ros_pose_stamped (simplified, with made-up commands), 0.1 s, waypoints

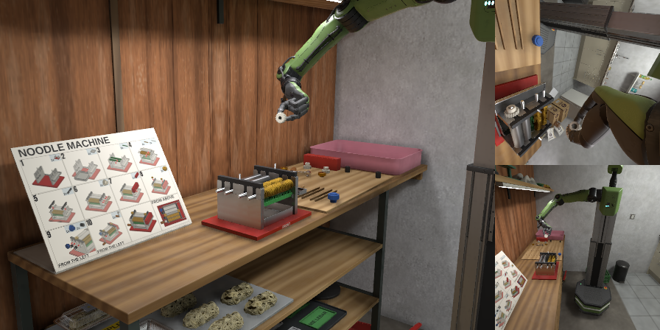R 268 -556 289, 90 18 -39, -29 93 -25, 7, tips 15 30 124, 16 60 125, 7 44 63, -10 42 56. Base. Camera 1316 514 469, -63 -75 -22, -77 64 0
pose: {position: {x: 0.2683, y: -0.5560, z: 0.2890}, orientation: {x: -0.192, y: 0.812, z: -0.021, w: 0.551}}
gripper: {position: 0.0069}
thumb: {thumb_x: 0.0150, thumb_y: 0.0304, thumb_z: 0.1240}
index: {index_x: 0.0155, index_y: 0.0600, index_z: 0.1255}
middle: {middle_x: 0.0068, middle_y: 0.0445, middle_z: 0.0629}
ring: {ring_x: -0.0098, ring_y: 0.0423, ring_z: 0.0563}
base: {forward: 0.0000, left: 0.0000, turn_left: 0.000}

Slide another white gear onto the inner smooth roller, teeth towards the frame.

pose: {position: {x: 0.2683, y: -0.5564, z: 0.2848}, orientation: {x: -0.190, y: 0.814, z: -0.020, w: 0.549}}
gripper: {position: 0.0000}
thumb: {thumb_x: 0.0168, thumb_y: 0.0468, thumb_z: 0.1187}
index: {index_x: 0.0186, index_y: 0.0428, index_z: 0.1193}
middle: {middle_x: 0.0067, middle_y: 0.0445, middle_z: 0.0628}
ring: {ring_x: -0.0098, ring_y: 0.0410, ring_z: 0.0578}
base: {forward: -0.0001, left: 0.0000, turn_left: 0.000}
